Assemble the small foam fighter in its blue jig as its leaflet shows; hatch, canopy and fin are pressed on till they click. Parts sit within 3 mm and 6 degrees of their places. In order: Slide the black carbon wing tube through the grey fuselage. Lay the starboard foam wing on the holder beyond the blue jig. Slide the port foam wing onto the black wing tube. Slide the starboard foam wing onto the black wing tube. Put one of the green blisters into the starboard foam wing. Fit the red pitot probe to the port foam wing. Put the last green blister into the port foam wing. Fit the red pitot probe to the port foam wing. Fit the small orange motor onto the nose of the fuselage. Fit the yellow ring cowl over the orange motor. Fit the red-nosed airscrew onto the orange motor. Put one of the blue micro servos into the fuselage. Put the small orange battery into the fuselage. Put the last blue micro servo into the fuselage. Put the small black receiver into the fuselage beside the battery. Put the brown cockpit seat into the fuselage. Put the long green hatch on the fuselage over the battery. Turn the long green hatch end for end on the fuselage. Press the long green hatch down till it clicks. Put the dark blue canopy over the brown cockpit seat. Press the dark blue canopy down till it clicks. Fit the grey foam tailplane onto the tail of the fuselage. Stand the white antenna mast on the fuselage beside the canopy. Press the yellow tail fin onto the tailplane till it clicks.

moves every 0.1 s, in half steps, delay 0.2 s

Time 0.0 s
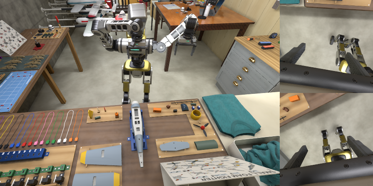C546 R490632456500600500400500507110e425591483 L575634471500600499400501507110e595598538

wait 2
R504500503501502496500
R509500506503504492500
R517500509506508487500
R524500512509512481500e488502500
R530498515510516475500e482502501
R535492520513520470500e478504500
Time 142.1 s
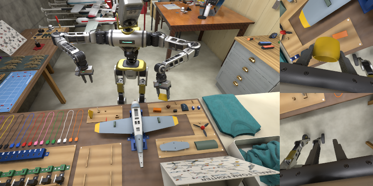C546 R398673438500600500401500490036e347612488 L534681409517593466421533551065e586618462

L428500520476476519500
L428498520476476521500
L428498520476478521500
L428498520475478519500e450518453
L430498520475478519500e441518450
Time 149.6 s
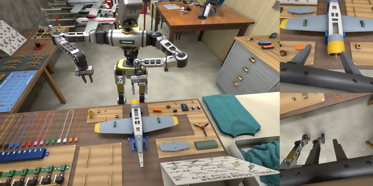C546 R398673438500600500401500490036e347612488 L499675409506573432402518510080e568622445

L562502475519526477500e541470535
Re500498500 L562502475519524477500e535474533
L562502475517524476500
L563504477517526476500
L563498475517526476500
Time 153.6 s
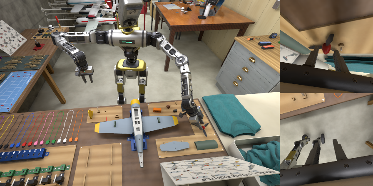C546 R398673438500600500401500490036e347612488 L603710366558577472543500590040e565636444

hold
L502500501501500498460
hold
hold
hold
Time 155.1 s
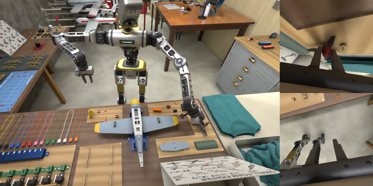C546 R398673438500600500401500490036e347612488 L603705365558577472542501591024e568631445

Re500502500 L454420522488482515500e539436528
L441440530485476520500
L434462532485474525500
L434480532485474526500
L432492532483474524500
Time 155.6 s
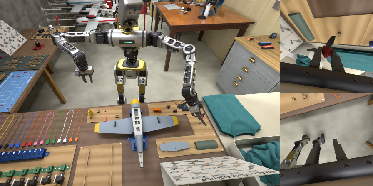C546 R398673438500600500401500490036e347612488 L591686372550582472525517595024e578617453

L431496534483474524500
L431500534485474525500
L432502532485474525500e512494515
L432502532483474524500
L434500532483474524500
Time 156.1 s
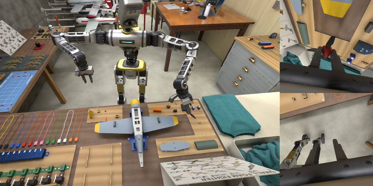C546 R398673438500600500401500490036e347612488 L572685381538587470497534594024e583615459

L434500532483474524500
L433500530485474525500
L433500530485474525500
L433498530483476524500
L435498530483476524500e501500503
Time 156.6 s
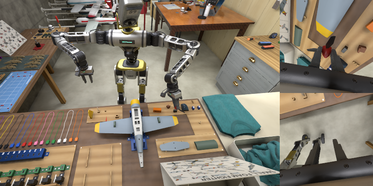C546 R398673438500600500401500490036e347612488 L554685389526589464466544583024e586616462

L435498530483474524500
L433498530483474524500
L435498530483474524500
L435498530483474524500
L435498530483476524500
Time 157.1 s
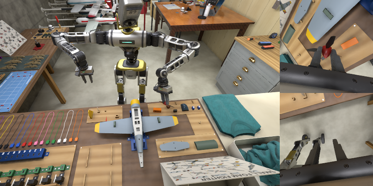C546 R398673438500600500401500490036e347612488 L536684398517587454438545564024e586618461

L433498530483476524500
L435498530483474524500
L435498530483474524500e474508470
L435496529483474524500
L435496529483474524500
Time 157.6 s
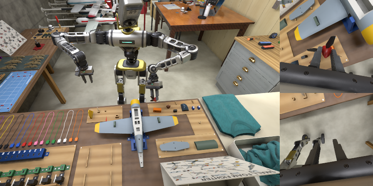C546 R398673438500600500401500490036e347612488 L518683406509582444417537540024e581621456

L436498531483474524500
L436496531483476524500
L435496529483476524500
L435498529483474524500
L436500531483474524500e424540463
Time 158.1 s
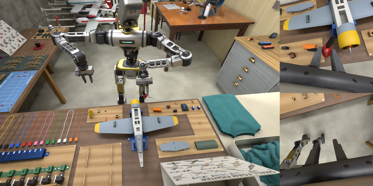C546 R398673438500600500401500490036e347612488 L501682414506574433403521514024e568628445

L437504529483474524500e418540468
L441512524484476522500
L460524499488484515500
L481530476493492508500
L495522477496496505500
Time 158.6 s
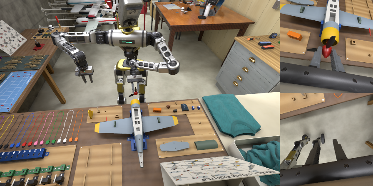C546 R398673438500600500401500490036e347612488 L486685420508566425400502491024e549640438

hold
hold
hold
L500516500499502497500
L500532500
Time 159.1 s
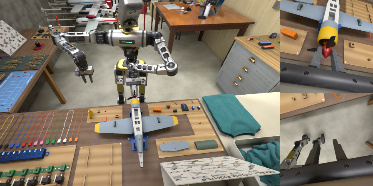C546 R398673438500600500401500490036e347612488 L485687417508564424401500489024e549641439

L501532496498502499500
L501520492
L502510494
L501502498
hold
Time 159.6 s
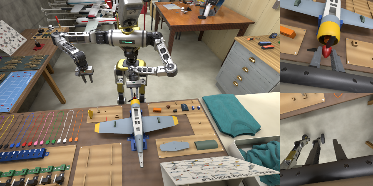C546 R398673438500600500401500490036e347612488 L485694416508563423400501491024e549644440

hold
L501500498498500499500
L499500496e499492496
L499500496
L499500496
L499500496
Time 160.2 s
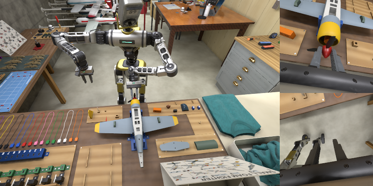C546 R398673438500600500401500490036e347612488 L485694415508563422400501491024e549643439

L502500494
L501500496
L501500498
hold
hold
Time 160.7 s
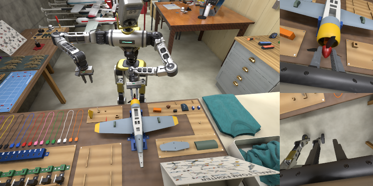C546 R398673438500600500401500490036e347612488 L485694414508563423400501491024e549643439

L501500498
L500498494
L501498490
L501500490
L501500490
L499498489
L501500490
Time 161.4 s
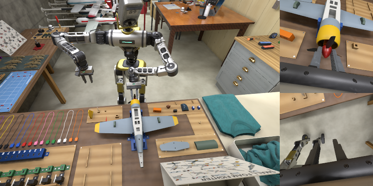C546 R398673438500600500401500490036e347612488 L486693412508563423400501491024e550642439

L501500492
L500500494497500501500
R500500500
hold
hold
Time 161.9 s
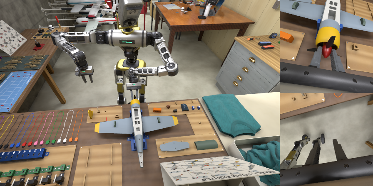C546 R398673438500600500401500490036e347612488 L485693411507563422400500491024e550642439

L500500500500500500500
hold
hold
hold
L501500498500500500513
hold
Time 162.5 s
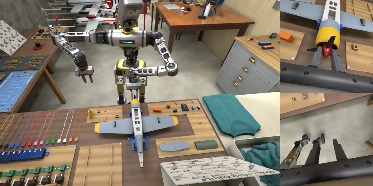C546 R398673438500600500401500490036e347612488 L485693411507563423400500491024e550642439

hold
hold
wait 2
L499496510
L500484532500502500500
L515478543503508497500
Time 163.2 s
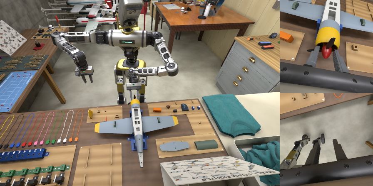C546 R398673438500600500401500490036e347612488 L485693411507563423400500491037e550642439

L548484533509518492500e560468516
L576494513515526488500e600448534
L589500499517530487500e618444557
L591504493517530487500e616444574
L592506491517530487500e607448588
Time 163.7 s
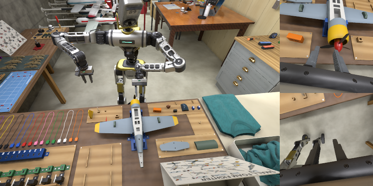C546 R398673438500600500401500490036e347612488 L499690417499569428401508509037e569633447

L592506491517530487500e594452596
L592506491517532487500
L590504491517532489500
L590504491515530488500
L592506491515530486500
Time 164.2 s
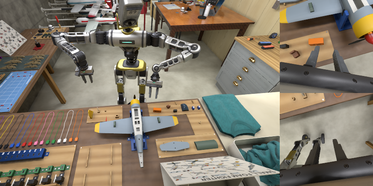C546 R398673438500600500401500490036e347612488 L527691415488581443410516542037e593622473

L592506491518532485500
L594504492518532485500
L594504492515532486500
L594504492515532486500
L594506492518532485500
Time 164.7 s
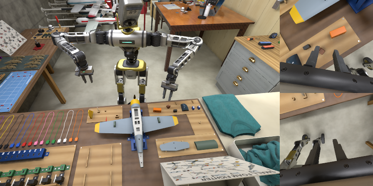C546 R398673438500600500401500490036e347612488 L549693412485590458426518565037e599621490

L594506492518532485500
L594504492517532487500
L594504492515532486500
L596504493516532484500e493490477
L596504493518532485503e490488467
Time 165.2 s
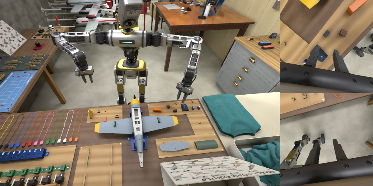C546 R398673438500600500401500490036e347612488 L575694410487596477451514586037e599621490

L596504491517532487500e486490459
L596504491515532486500e485494457
L597500489516532484500e481494449
L587510492513528486500e481500451
L561530495510520491500e483508458
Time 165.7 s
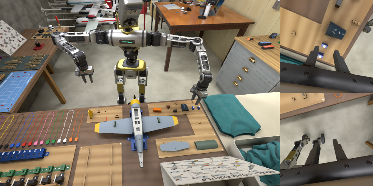C546 R398673438500600500401500490036e347612488 L601695408496600495479504598040e596619479

L532538498504510493500e487510470
L513524498501504496500
hold
hold
L497516503
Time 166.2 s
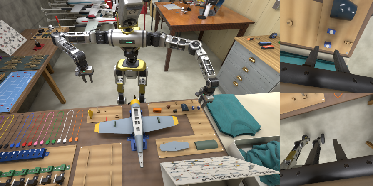C546 R398673438500600500401500490036e347612488 L610701407500600500489500599040e593620473

L496534507
L496540505
L497536501
L500522500
hold
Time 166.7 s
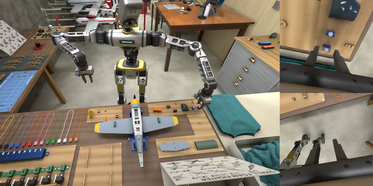C546 R398673438500600500401500490036e347612488 L609708408500600500489500599040e592623471

hold
L500500500500500500460
L500500500
hold
hold
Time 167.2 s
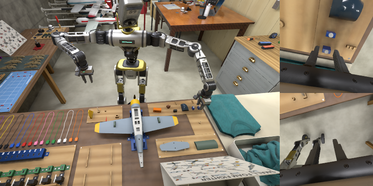C546 R398673438500600500401500490036e347612488 L609709408500600500489500599022e592623471

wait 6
L494474500
L481448500500502500500
L454440499500504500500
L427450498500504500500
L412460497502504501500
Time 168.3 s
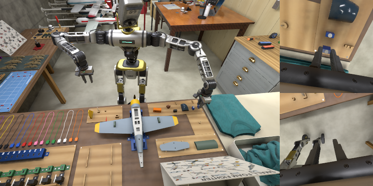C546 R398673438500600500401500490036e347612488 L606702408500600500490500599022e594620475

L407466500502506501500e499484502
L403476499500506500500e496480494
L401484498500506500500
L401490498502506501500
L399494497501506503500
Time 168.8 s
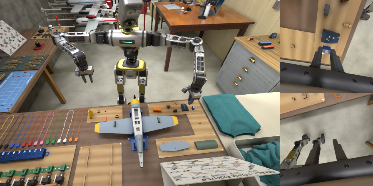C546 R398673438500600500401500490036e347612488 L582693408501600499495501600022e594616475

L399498497499506502500
L399498497500506500500
L399498497500506500500e469488454
L401500500502506501500e466488452
L401502498499506502500e460488450
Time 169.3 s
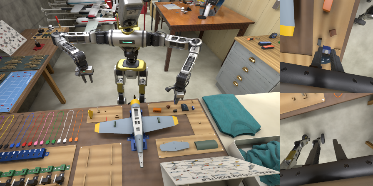C546 R398673438500600500401500490036e347612488 L555691407501600500500500600022e588614465

L403504499499508502500
L416502499
L435502499500504500500
L465502498
hold
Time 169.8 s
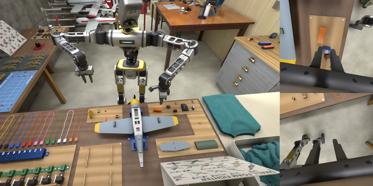C546 R398673438500600500401500490036e347612488 L530692407500600500506500600022e577612453

L500500500
hold
B501500501
B508500509
B520500525
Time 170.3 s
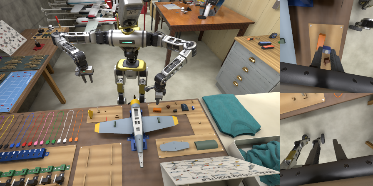C546 R398673438500600500401500490036e347612488 L527692406500600500507500600022e577612452

B534501542
R503502493 L503504497 B545502555
B553503563
B555504566
R502500501500498500500 B553503564
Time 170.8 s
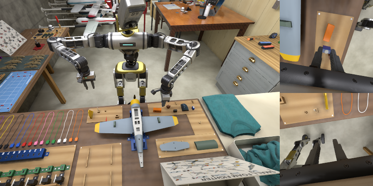C546 R411673413500600500403500476036e354612449 L542692399501600500493500600022e587612451

R502500501 B546502556
R499500502500500500500 B535502544
L499498502 B522501528
R498498506 L499498502
R496498505
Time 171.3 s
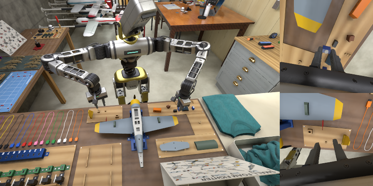C546 R436673378500600500410500456036e371612406 L567692391500600500473500596022e599612452

hold
L500500500
hold
hold
hold
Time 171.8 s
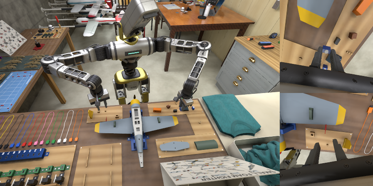C546 R436673377500600500410500456036e371612406 L568692392501600500472500596022e599612452

E497500
E479500
E448500
E417500
E398500
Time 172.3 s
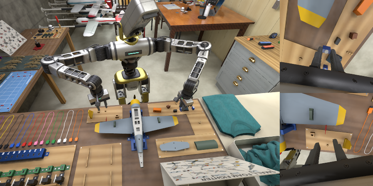C546 R436673377500600500410500456036e371612406 L568692392500600500472500596022e599612452

E400500
E423500
hold
hold
hold
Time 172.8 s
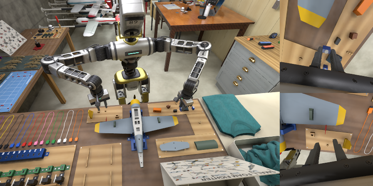C546 R436673377500600500410500456036e371612406 L568692391501600500472500596022e599612452

hold
hold
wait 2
L468492486500502500500
L433484471500504500500
L410480464500506500500
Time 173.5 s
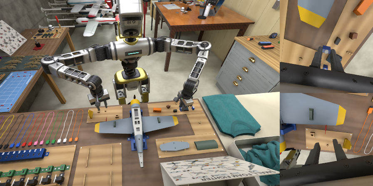C546 R437673377500600500410500456036e371612406 L566691390500600500472500596022e598612450

L402480461500508500500e450486433
L400478461500508500500e442484432
L402476460500506500500e438488436
L402478460500506502500e433492439
L400478459500508502500
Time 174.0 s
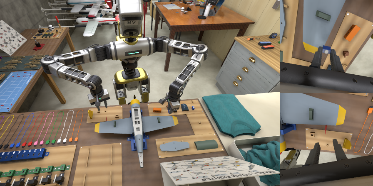C546 R436673377500600500410500456036e371612406 L540686380501600500478500598022e584609433

L400478459498508500500
L402478460498506500500
L402480460500506500500
L402480460500508502500e406500458
L400478459500508502500
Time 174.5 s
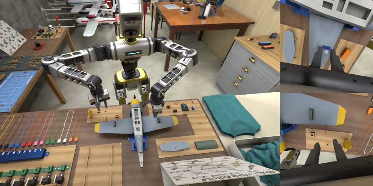C546 R436673377500600500410500456036e371612406 L513680369501600500485500599022e563609418

L406482462498506500500
L435510474498504500500
L466532486
L489528495
hold
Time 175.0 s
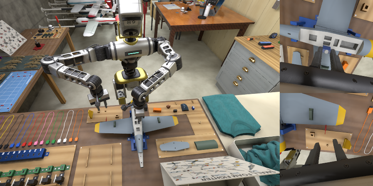C546 R436673377500600500410500456036e371612406 L493680361500600500489500599022e543613412

L500502500
hold
hold
L502502500495500505500
L504504502490500513500
L506504503488500517500
